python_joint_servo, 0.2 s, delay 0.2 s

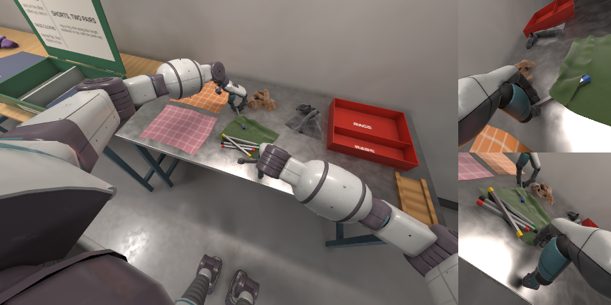R joints 64 31 -81 120 15 -88 73, 536 34 22, -1 -5 -100, 99 16 -2, 90, tips 21 3 153, 30 113 155, 6 113 154. L joints 78 44 -73 68 96 -48 -41, 831 281 22, -1 -1 -100, -62 79 0, 8, tips 22 -44 153, 30 -72 154, 6 -73 154. Torso joints 513. Base. Head 24 57. Camera 154 28 671, 49 22 -84, 41 -91 0
right.servo_j([1.115, 0.548, -1.408, 2.101, 0.264, -1.528, 1.272])
right.gripper.move(0.090)
right.move_thumb(0.021, 0.003, 0.153)
right.move_index(0.030, 0.113, 0.155)
right.move_middle(0.006, 0.113, 0.154)
left.servo_j([1.359, 0.765, -1.267, 1.179, 1.677, -0.830, -0.719])
left.gripper.move(0.008)
left.move_thumb(0.022, -0.044, 0.153)
left.move_index(0.030, -0.072, 0.154)
left.move_middle(0.006, -0.073, 0.154)
torso.move(0.513)
base.move(0.000, 0.000, 0.000)
head.move(0.421, 1.001)

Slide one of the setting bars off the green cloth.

right.servo_j([1.118, 0.546, -1.406, 2.096, 0.275, -1.529, 1.268])
right.gripper.move(0.089)
left.servo_j([1.392, 0.691, -1.245, 0.988, 1.750, -0.884, -0.865])
left.gripper.move(0.000)
left.move_thumb(0.022, -0.047, 0.152)
left.move_index(0.030, -0.070, 0.153)
left.move_middle(0.006, -0.072, 0.153)
head.move(0.420, 1.001)
